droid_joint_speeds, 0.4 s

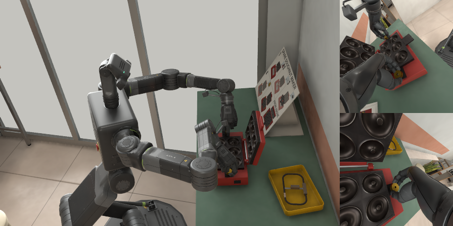R joints 103 53 -105 125 62 -106 136, 424 -286 83, 1 1 -100, 41 -91 0, 20, tips 14 30 124, 24 64 125, 6 65 125, -10 43 56, -22 42 51. L joints 85 10 -76 61 108 -78 -63, 520 -49 84, -1 0 -100, 35 94 -1, 19, tips 15 -30 124, 23 -64 125, 6 -64 125, -10 -42 56, -22 -42 51. Torso joints 236. Base. Camera -36 -1360 1372, 17 76 -62, 94 -31 -12

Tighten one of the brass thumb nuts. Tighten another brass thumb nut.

[0.27, -0.07, -0.35, 0.01, 0.10, 0.18, 0.11, 0.76, -0.005, -0.054, 0.016, 0.003, 0.024, 0.006, 0.001, 0.024, 0.008, 0.000, 0.000, 0.000, 0.000, 0.000, 0.000, -0.01, 0.01, 0.00, 0.01, 0.00, 0.01, -0.01, 0.77, 0.000, 0.054, 0.016, 0.004, -0.030, 0.007, 0.003, -0.028, 0.010, 0.001, 0.001, -0.002, 0.000, 0.000, 0.000, 0.005, 0.000, 0.000, 0.000]
